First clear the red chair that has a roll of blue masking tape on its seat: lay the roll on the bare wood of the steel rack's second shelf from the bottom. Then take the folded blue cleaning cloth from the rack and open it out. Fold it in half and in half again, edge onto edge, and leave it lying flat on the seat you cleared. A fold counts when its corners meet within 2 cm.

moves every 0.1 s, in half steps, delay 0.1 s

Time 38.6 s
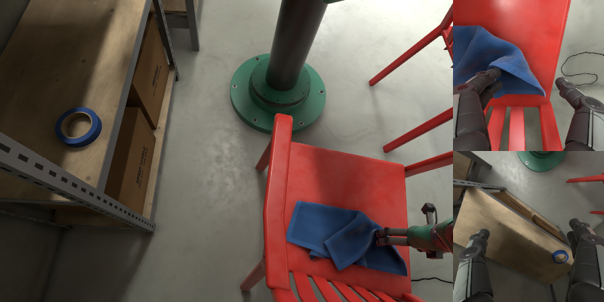C566 R443577435500600500558500418126t500425646i512574647m488574647e481464463 L613678263501600499597499476089t500554645i512447647m488448647e598556297

L412396526506484503500
L419412536510464504500
L432428537513446507500
L444446537516436510500
L451456538516434510500
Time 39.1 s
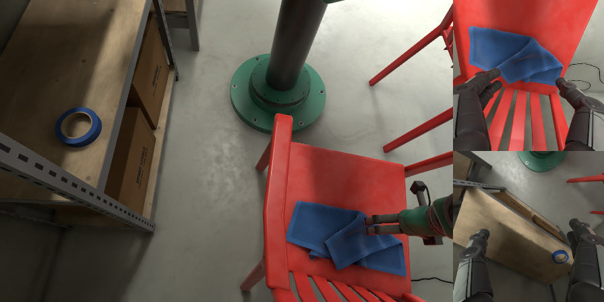C566 R443577435500600500558500418126t500425646i512574647m488574647e481464463 L593654270497600503600503499090t500554645i512447647m488447647e592533305

L455458537516432510500e509468517
L455460537517432508500e517464511
L458460537517432508500e524462510
L459458535516432510500
L458458537516434510500
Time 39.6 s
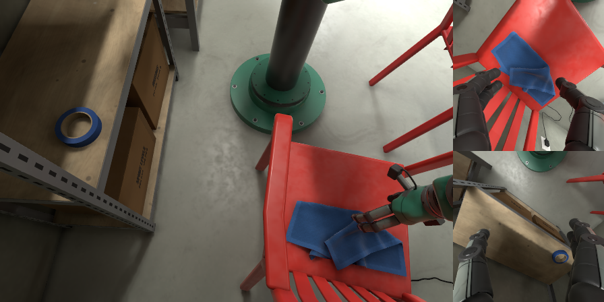C566 R443577435500600500558500418126t500425646i512574647m488574647e481464463 L581643279486599510583506555090t500554645i512447647m488447647e594523310

L458460537516434510500
L458460534514434511500
L459464535514438511500
L470470524511452508500
L479480518509468506500
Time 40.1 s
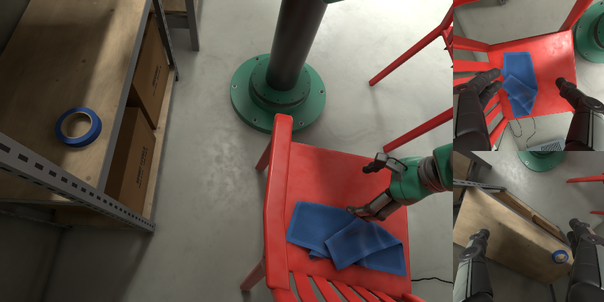C566 R443577435500600500558500418126t500425646i512574647m488574647e481464463 L570633288473596509540503592090t500554645i512447647m488447647e602515317

L490490510506482503500
L494496506503490503500
L499498501501496501500
hold
hold
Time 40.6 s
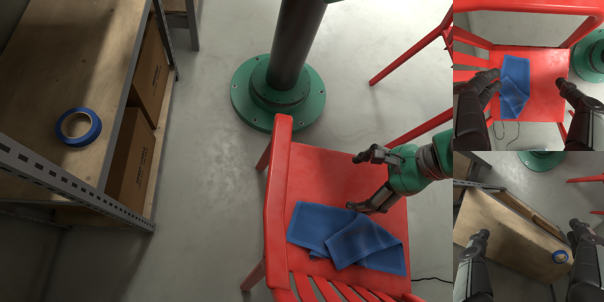C566 R443577435500600500558500418126t500425646i512574647m488574647e481464463 L566630291468595508524500597090t500554645i512447647m488447647e604512319

hold
L506516486499492496500t500490500i500506500m500504499
L511534469500484492500t500485500i500511500m500510499
L521558445499476484500i500512500m500511500
L528572426496468482500t500494500i500512500m500512500
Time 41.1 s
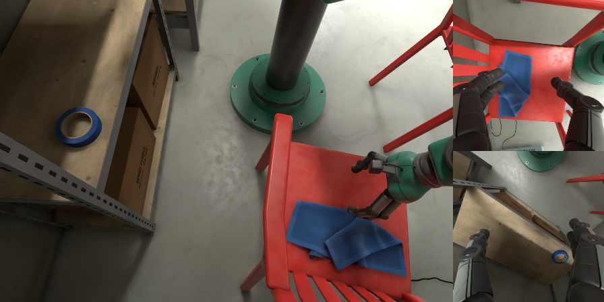C566 R443577435500600500558500418126t500425646i512574647m488574647e481464463 L568635287472596506517499599073t500544645i512454647m488453646e602515317

L531586415496462479500t500498500i500512500m500512500
L532590411496460476500t500498500i500512500m500512500
L532588414494460475500t500493500i500512500m500512500
L531584415493462476500t500488500i500511500m500512500
L527584425494466477500t500488500i500505500m500505500
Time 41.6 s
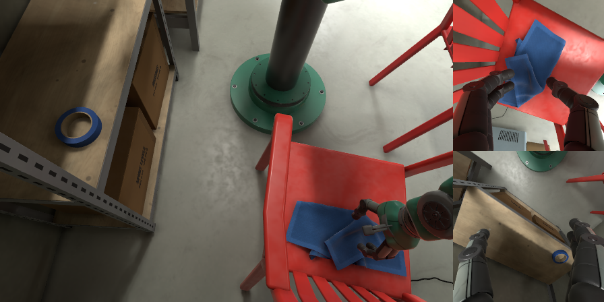C566 R444577435500600500558500418126t500425646i512574647m488574647e481464463 L577656266489599498484501599048t500536645i512471647m488470647e586532304

L525586435496470482500t500490500i500504500m500505500e443592455
L518588450494478486500t500495499i500506499m500506499e463590461
L511590472496486490500t500498500i500502500m500502500e477588475
L504584487t500495499i500503499m500503499
L503580497t500488497i500507498m500507498
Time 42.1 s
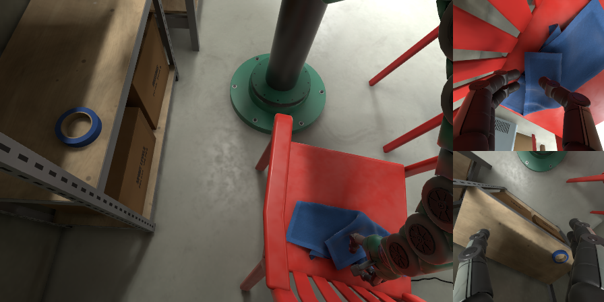C566 R443577435500600500558500418126t500425646i512574647m488574647e481464463 L581678253502600495466505594030t500525645i512478646m488478646e573555293

L501564499t500500501i500499500m500499500
L501552501t500503501i500497501m500497501
L497532500
L499516501
Lt500502500
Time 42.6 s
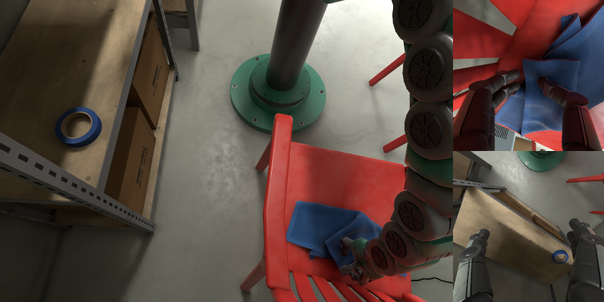C566 R443577435500600500558500418126t500425646i512574647m488574647e481464463 L581691252503600494466506594028t500523645i512478646m488478646e571570292

hold
hold
L500502503t500497501i500505500m500505500
L499502504
L499502507t500497501i500505500
L499500507t500495500i500505500m500505500
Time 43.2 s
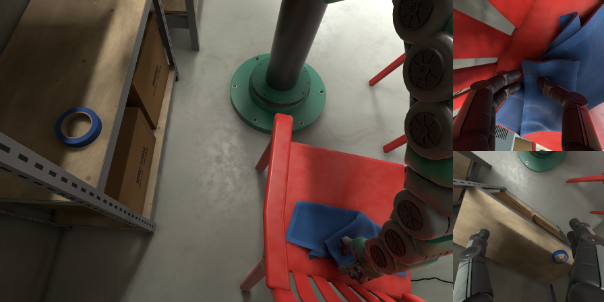C566 R443577435500600500558500418126t500425646i512574647m488574647e481464463 L581691253502600494466506594023t500521645i512480647m488480647e571570292

L497500506t500495500i500505500m500505500
L496500504t500496500i500505500m500505500
L497500503t500496500i500505500m500505500
L499500504t500496501i500505500m500505500
L497500506t500497501i500505500m500505500
